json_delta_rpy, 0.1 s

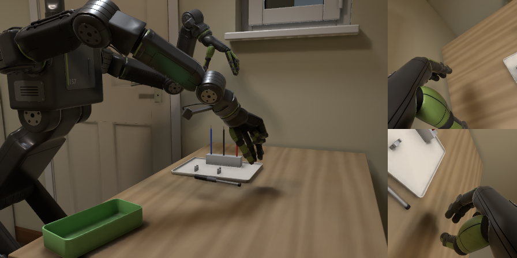R 677 -112 91, 41 -14 -90, 27 96 -3, 24, tips 15 27 124, 24 66 125, 6 66 125, -10 40 66, -21 39 60. L 511 263 312, 0 0 -100, -100 0 0, 96, tips 15 12 123, 21 -106 124, 4 -106 125, -13 -107 122, -28 -104 102. Base. Camera 763 -985 317, -27 95 -17, 96 27 -2

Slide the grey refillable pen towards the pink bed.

{"right": {"position": {"x": -9.8, "y": 3.3, "z": -7.5}, "rotation": {"roll": 1.1, "pitch": 3.1, "yaw": -0.4}}}
